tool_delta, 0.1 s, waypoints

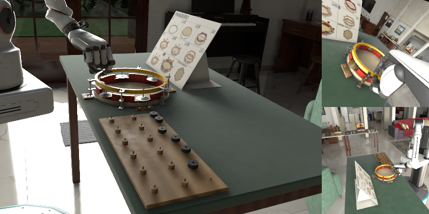R -204 376 1199, 24 96 -11, 80 -26 -53, 0, tips 25 53 154, 26 78 157, 9 64 88, -14 61 79, -31 60 72. Base. Camera 426, 2 38 92, 100 -6 0

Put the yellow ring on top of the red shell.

R501500503499500500501t501514495i505480486m500500500r500500500l501500500 B500500500
